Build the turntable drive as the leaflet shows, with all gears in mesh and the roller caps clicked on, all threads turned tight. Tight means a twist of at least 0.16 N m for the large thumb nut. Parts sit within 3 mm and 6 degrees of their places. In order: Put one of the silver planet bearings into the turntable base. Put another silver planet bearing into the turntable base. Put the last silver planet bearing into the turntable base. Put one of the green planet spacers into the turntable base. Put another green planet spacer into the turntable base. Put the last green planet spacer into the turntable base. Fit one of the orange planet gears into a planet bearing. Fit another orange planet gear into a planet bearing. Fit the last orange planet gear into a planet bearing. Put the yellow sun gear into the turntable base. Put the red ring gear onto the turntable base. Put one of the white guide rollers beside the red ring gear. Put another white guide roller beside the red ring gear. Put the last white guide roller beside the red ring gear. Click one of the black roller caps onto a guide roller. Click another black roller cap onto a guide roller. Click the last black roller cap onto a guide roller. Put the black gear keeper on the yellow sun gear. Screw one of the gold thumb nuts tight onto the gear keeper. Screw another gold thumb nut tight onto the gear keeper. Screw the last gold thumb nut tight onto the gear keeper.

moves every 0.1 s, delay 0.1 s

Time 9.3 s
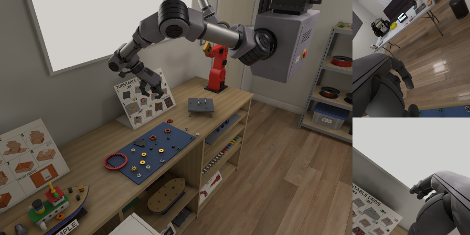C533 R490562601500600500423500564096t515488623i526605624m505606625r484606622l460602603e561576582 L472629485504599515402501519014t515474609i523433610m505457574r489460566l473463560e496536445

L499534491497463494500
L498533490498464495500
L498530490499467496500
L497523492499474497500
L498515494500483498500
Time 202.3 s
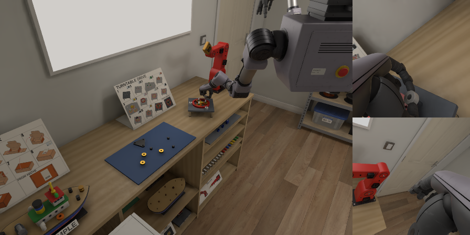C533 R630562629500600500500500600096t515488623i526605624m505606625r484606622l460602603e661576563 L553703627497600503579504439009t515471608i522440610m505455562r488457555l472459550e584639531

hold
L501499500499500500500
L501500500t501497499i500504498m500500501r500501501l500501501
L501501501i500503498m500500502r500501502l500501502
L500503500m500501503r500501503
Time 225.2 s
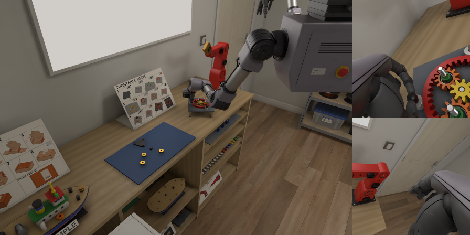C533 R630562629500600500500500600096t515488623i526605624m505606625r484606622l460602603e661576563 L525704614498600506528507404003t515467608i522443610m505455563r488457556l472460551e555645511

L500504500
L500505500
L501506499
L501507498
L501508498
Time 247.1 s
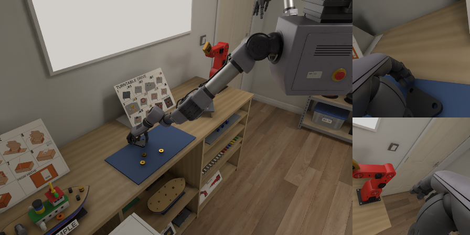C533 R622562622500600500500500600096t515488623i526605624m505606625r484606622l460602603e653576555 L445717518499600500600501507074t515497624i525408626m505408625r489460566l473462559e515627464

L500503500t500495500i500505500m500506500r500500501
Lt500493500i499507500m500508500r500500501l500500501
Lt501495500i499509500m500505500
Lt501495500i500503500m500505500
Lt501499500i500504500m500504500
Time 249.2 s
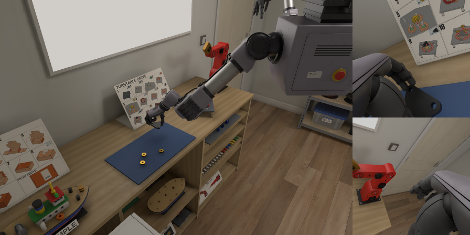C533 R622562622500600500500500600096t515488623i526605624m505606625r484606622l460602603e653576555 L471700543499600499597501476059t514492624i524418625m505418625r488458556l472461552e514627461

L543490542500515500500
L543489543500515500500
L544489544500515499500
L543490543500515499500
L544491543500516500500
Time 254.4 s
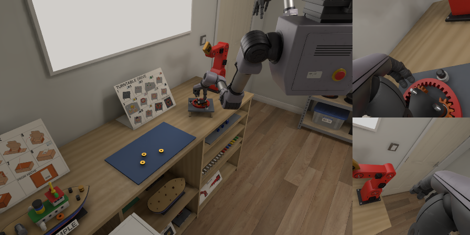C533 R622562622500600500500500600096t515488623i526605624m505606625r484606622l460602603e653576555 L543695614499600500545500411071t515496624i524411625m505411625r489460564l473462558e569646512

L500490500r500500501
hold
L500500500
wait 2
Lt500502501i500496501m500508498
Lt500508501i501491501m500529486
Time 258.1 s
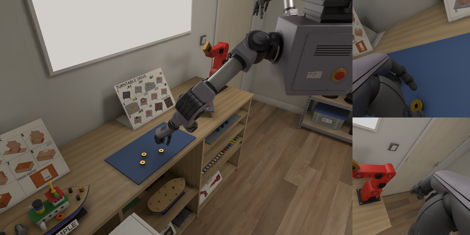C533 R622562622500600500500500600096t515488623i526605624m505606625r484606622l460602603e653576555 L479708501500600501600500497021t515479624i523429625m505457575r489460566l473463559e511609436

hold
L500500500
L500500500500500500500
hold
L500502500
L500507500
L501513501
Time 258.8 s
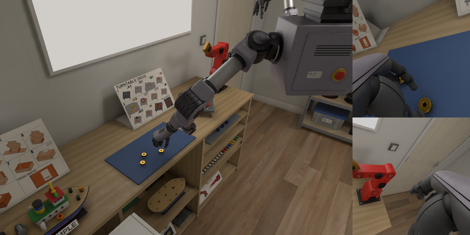C533 R622562622500600500500500600096t515488623i526605624m505606625r484606622l460602603e653576555 L478709498500600500600500500021t515479624i523429625m505457575r489460566l473463559e511608435

L501515501
L500514500t500499500
L499510500t500495499i500504499m500500499r500500499
L500508500t500498500i500501500r500500499
L500505500t500495500i500503500r500501500
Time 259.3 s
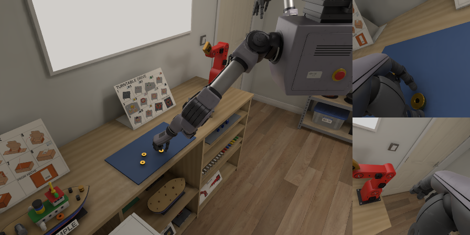C533 R622562622500600500500500600096t515488623i526605624m505606625r484606622l460602603e653576555 L478716498500600500600500500020t515478624i523430625m505456574r489460566l473463559e518617435

Li500502501r500500501
L500501500t500496500i500503500m500500501
Lt500496500i500504500
Lt500496500i500505500
Lt500501500
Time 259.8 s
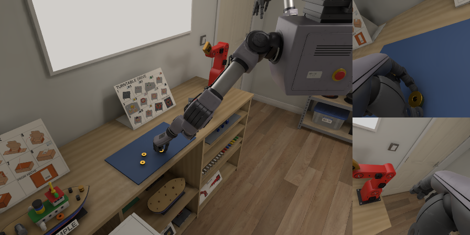C533 R622562622500600500500500600096t515488623i526605624m505606625r484606622l460602603e653576555 L478718498500600500600500500012t515472624i522434625m505457575r489460567l473463559e519618435

Lt501496499i500502499m500500499r500500499
Lt501491497i500507497m500500497r500500497l500499499
Lt501485496i499511496l500500497
Li499512496m500500497r500500497
L500496500m500500497r500500497l500500498
L500487500t503488497i499513496m500500497r500500497l500500498
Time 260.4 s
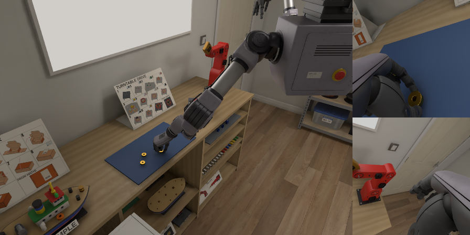C533 R622562622500600500500500600096t515488623i526605624m505606625r484606622l460602603e653576555 L478718498500600500600500500009t514470624i522436625m505456572r489460563l473463557e519619435

L501477503500501500500m500500497r500500497l500500498
L506472512500505500500m500500497r500500497l500500498
L514472523500510499500
L524479536500516499500i499512496m500500497r500499497l500499498
L530486546500521500500
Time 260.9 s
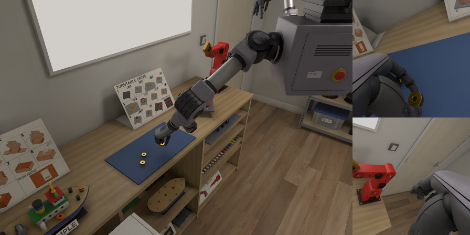C533 R622562622500600500500500600096t515488623i526605624m505606625r484606622l460602603e653576555 L481706503500600500600500492009t514470624i522436625m505456567r489460559l473462554e510607436

L533489550500523500500m500500497l500499498
L533488552500524500500m500499498r500499499
L532488551500523500500
L533489552500523500500m500499499r500498499l500499499
L533489552501524500500
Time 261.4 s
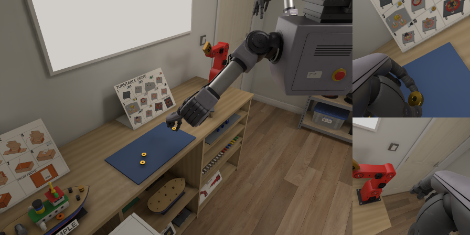C533 R622562622500600500500500600096t515488623i526605624m505606625r484606622l460602603e653576555 L498699529500600500588500453010t514470624i522436625m505456563r488458556l473461552e517620440

L532489551501524500500
L532489550500523500500
L532489552500523500500
L533489552500524500500
L532491551500524500500
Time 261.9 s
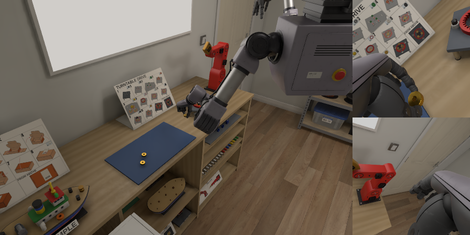C533 R622562622500600500500500600096t515488623i526605624m505606625r484606622l460602603e653576555 L516693557500600500560500420010t514470624i522436625m505455563r488457556l472460551e532639455

L533493552500524500500
L533494553500524500500
L534496553500524500500
L533497552501524500500
L532498551501524500500
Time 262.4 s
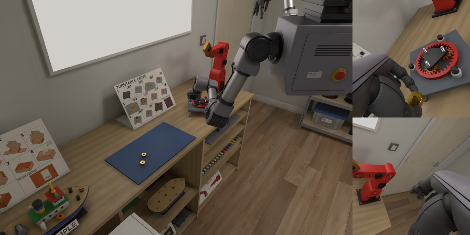C533 R622562622500600500500500600096t515488623i526605624m505606625r484606622l460602603e653576555 L534690585500600499520499402010t514470624i522436625m505455563r488457556l472460551e548649481

L530499549500523500500
L528501545500520500500
L523504536500516500500
L514510521501510500500
L507513511501505500500
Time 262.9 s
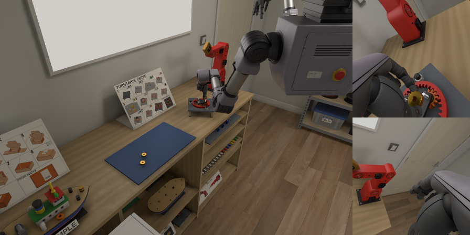C533 R622562622500600500500500600096t515488623i526605624m505606625r484606622l460602603e653576555 L549690609500600499481499402010t514470624i522436625m505455563r488457556l472460551e559646507

L502510503500502500500
hold
hold
hold
hold
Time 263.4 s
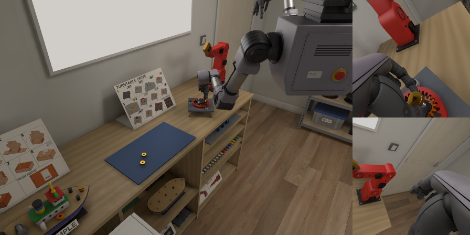C533 R622562622500600500500500600096t515488623i526605624m505606625r484606622l460602603e653576555 L551694612500600500476500403010t514470624i522436625m505455563r488457556l472460551e561645510

L500501499
L500501498
L500502498
L500503499
L500503500
L500503501
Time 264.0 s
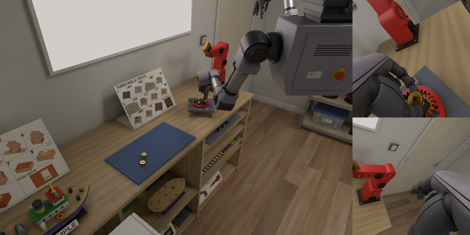C533 R622562622500600500500500600096t515488623i526605624m505606625r484606622l460602603e653576555 L551695611500600500476500403010t514470624i522436625m505455563r488457556l472460551e561645510

L500503501
L500503500
L500504500
L500504500
L500503500
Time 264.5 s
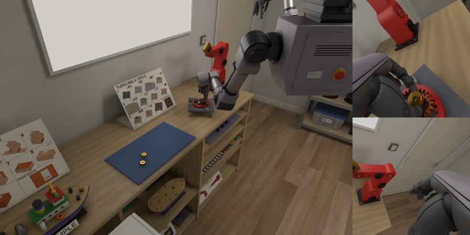C533 R622562622500600500500500600096t515488623i526605624m505606625r484606622l460602603e653576555 L551697612500600500476500403010t514470624i522436625m505455563r488457556l472460551e561645510

hold
hold
L499500500t502491498i499508498
L498500501t501498500i500502500
L498500501t500501500i500499500
L497500501
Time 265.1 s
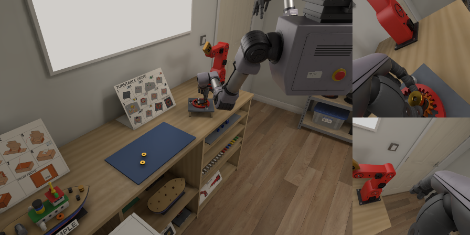C533 R622562622500600500500500600096t515488623i526605624m505606625r484606622l460602603e653576555 L551697612500600500476500403011t515471624i522436625m505455563r488457556l472460551e561645510

L493500502t499500500i500499500
L490500503t500501500
L487499497t500502500i500499500
L489500490t500503500m500501503r500501503l500501502
L501500488i500498500m500501506r500503506l500501504
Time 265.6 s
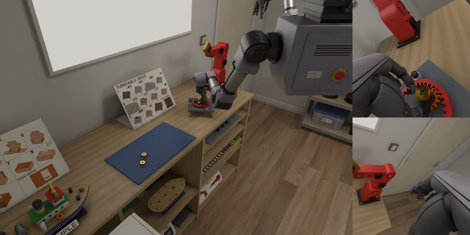C533 R622562622500600500500500600096t515488623i526605624m505606625r484606622l460602603e653576555 L546697611500600500476500403014t514473624i522433625m505455563r488457556l472460551e558644511

L515500490r500502506l500501504
L524501490500500499500m500500505l500501504
L527503489i499508499
L521502504i499512498
L514500524
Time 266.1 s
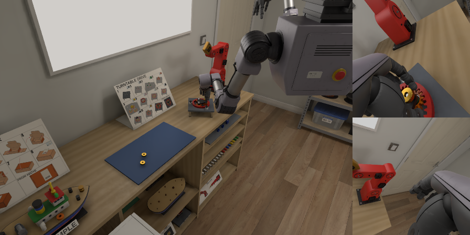C533 R622562621500600500500500600096t515488623i526605624m505606625r484606622l460602603e653576555 L554698606500600500477500403017t514475624i522431626m505456570r489459562l473462556e561648505

L501498527i500501500m500500502r500501502l500500501
L487500515i500498501m500500503r500501503l500500502
L478500509t499499500
L475499509
L476498495t494491499i500499500
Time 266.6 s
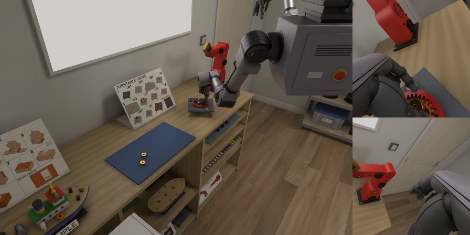C533 R622562621500600500500500600096t515488623i526605624m505606625r484606622l460602603e653576555 L551698615500600499477499403026t519485625i522432626m505456573r489460565l473462558e562644514

L484499478t496489499
L501502474t499497500
L514501485t501500500r500500501l500500501
L523501490m500500501
L525502489t501501500i499508499
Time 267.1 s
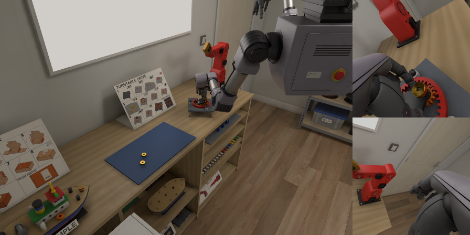C533 R621562622500600500500500600096t515488623i526605624m505606625r484606622l460602603e653576555 L549697609500600501477501403020t514475625i523423627m505456573r489460565l473462559e558646507

L520502505i499512498
L514500525
L501498526i500501500
L486500514i500498501
L477500509
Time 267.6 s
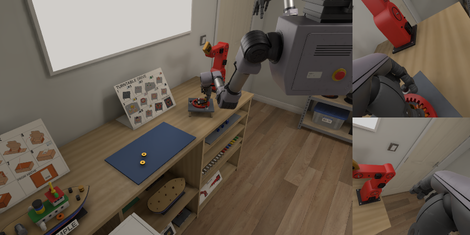C533 R622562622500600500500500600096t515488623i526605624m505606625r484606622l460602603e653576555 L556698614501600500476500403017t518477625i522433625m505456574r489460566l473462559e565645512

L475499509
L476498495t493491499
L485499478t496489498
L500502473t499497499
L514501485t501500500
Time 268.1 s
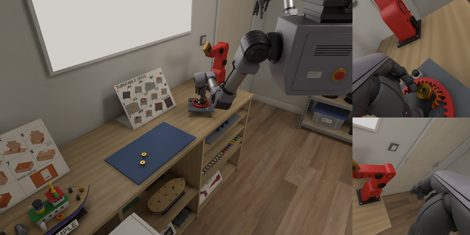C533 R622562622500600500500500600096t515488623i526605624m505606625r484606622l460602603e653576555 L546698610500600500476500403016t514474624i522431626m505456574r489460566l473462559e557644511

L523501490i500503499
L526502489t501501500i499508498
L521502505i499511497
L514500524i499507498
L501498526i500501500
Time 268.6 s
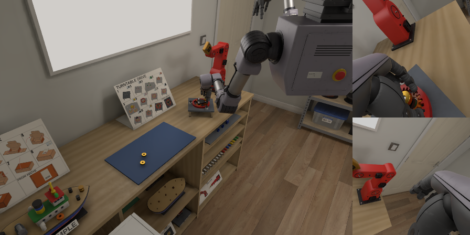C533 R622562621500600500500500600096t515488623i526605624m505606625r484606622l460602603e653576555 L556698610500600500476500403016t515475624i522433625m505456574r489460566l473462559e563647506

L486500514i500498501
L478500509t499500500
L475499509
L476498495t493492499
L484499478t495489499
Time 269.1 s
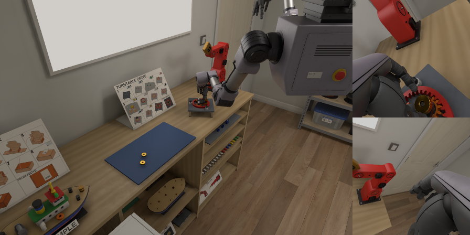C533 R622562622500600500500500600096t515488623i526605624m505606625r484606622l460602603e653576555 L548698616500600500477500403022t516481625i522432625m505456574r489460566l473462559e561643515

L501502474t499496500
L514500485t501500500
L523501490
L525502489i499508499
L521502505i499512498
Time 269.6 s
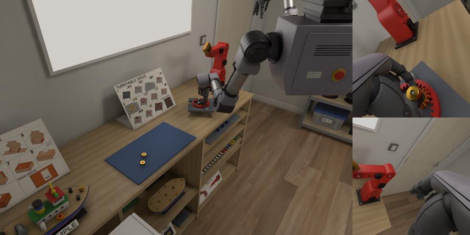C533 R622562622500600500500500600096t515488623i526605624m505606625r484606622l460602603e653576555 L552698607500600501477501403021t515475624i523424626m505456574r489460566l473462559e560647506

L514500524
L501498527i500501500
L486499515i500498500
L478500509i500498501
L475500509t494497500
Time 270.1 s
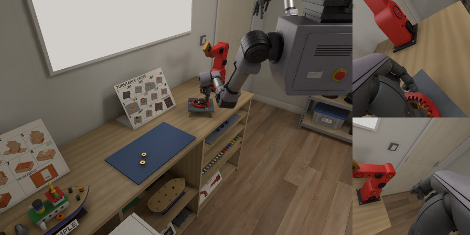C533 R622562621500600500500500600096t515488623i526605624m505606625r484606622l460602603e653576555 L554698615501600499476500403021t521480625i522432625m505456574r489460566l473462559e564644513

L476498495t493492499
L484499478t495489499
L500503473t499497500
L514501485t501500500
L524500490
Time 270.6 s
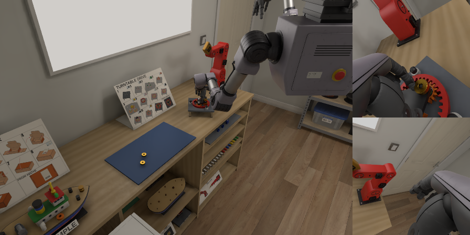C533 R621562622500600500500500600096t515488623i526605624m505606625r484606622l460602603e653576555 L546698609499600501477500403018t513475624i523427627m505456574r489460566l473462559e557645508

L526502489i499508498
L520502505i499512498
L514500525
L501498526i500501500
L486500514i500498500
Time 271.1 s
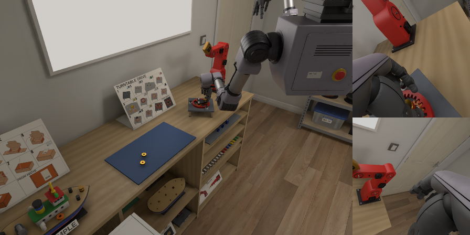C533 R622562622500600500500500600096t515488623i526605624m505606625r484606622l460602603e653576555 L557698613500600500476500403016t515475624i522434625m505456574r489460566l473462559e565646510

L477500509
L475499509
L477498495t493492499
L483499478t496489499
L491502477t499497500
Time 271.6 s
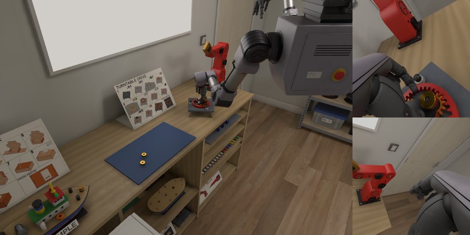C533 R622562622500600500500500600096t515488623i526605624m505606625r484606622l460602603e653576555 L547698614500600500476500403018t515477624i522432625m505456574r489460566l473462559e559643514

Lt501500500
hold
hold
L500501499
hold
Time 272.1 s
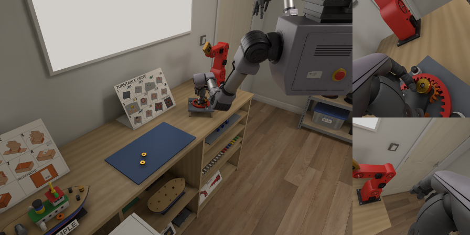C533 R622562622500600500500500600096t515488623i526605624m505606625r484606622l460602603e653576555 L545698610500600500476500403017t515475624i522432625m505456574r489460566l473462559e556645508

L505500498
L514500495
L521501492
L527502488i500503500
L525503495i499510499
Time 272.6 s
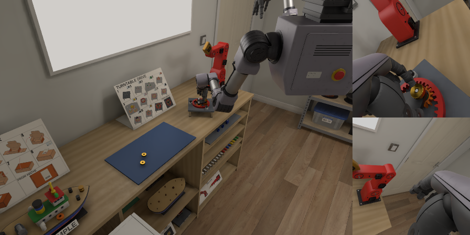C533 R622562622500600500500500600096t515488623i526605624m505606625r484606622l460602603e653576555 L550698608500600501477501403021t515476624i523423626m505456574r489460566l473462559e559646507

L517502515i499510499
L508499528i500503500
L492498520i500499500
L481500510
L476499511
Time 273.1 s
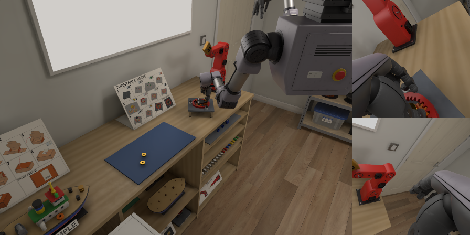C533 R622562621500600500500500600096t515488623i526605624m505606625r484606622l460602603e653576555 L555698614501600500476500403020t520479625i522432626m505456574r489460566l473462559e564645513

L476499503t494494499
L480498485t494488499
L492501473t498493499
L507502479t500499500
L519500490t501501500
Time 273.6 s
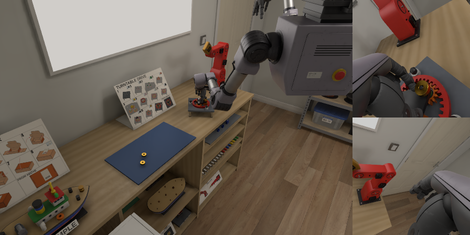C533 R621562622500600500500500600096t515488623i526605624m505606625r484606622l460602603e653576555 L546698609500600500477500403017t514474624i523428626m505456574r489460566l473462559e557645509

L526502488i499506499
L523502495t501501500i499510498
L517501516i499511498
L508498528i500502500
L493499521i500499501
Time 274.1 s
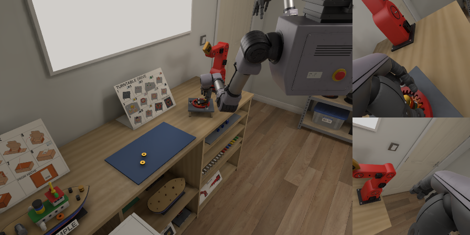C533 R622562622500600500500500600096t515488623i526605624m505606625r484606622l460602603e653576555 L556698612500600500476500403016t515475624i522434625m505456574r489460566l473462559e564647508

L481501510
L476499510i500499500
L475498503t494494500
L480498485t493488499
L491500474t496491499
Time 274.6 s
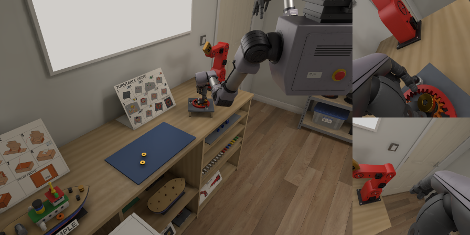C533 R622562622500600500500500600096t515488623i526605624m505606625r484606622l460602603e653576555 L547698616500600500477500403020t516479625i522432625m505456574r489460566l473462559e560643515

L507502478t499498499
L519500490t501501500
L525502488t502502500
L524503495i499510499
L518502515i499511498
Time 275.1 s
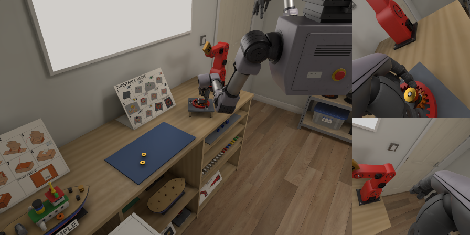C533 R622562622500600500500500600096t515488623i526605624m505606625r484606622l460602603e653576555 L553698607500600500477500403019t515475624i523427626m505456574r489460566l473462559e561647505

L508499528i500503499
L493499521i500499500
L481500510
L477499510i500498501
L475498503
